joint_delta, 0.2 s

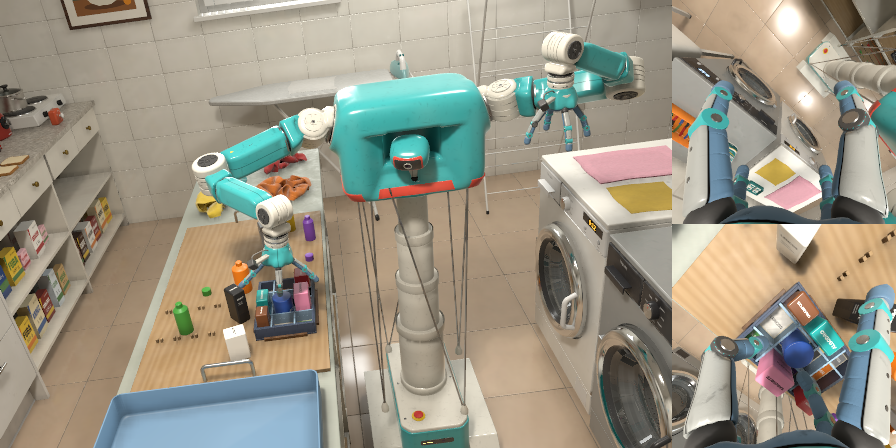R joints 41 75 -46 112 -105 90 39, 402 -408 143, 1 -11 -99, -100 -8 0, 47, tips 0 -31 122, 95 0 109, 0 30 122, -95 0 110. L joints 76 81 -34 119 -62 115 -25, 327 322 422, 0 0 -100, 0 -100 0, 126, tips 0 73 123, 73 0 123, 0 -73 123, -73 0 123. Torso joints 561. Base. Camera 1693 -226 996, -88 -1 -47, 5 99 -12

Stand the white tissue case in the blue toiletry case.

R509500506383526471350504t500498501i501500499m500503501r498500498 B500500500
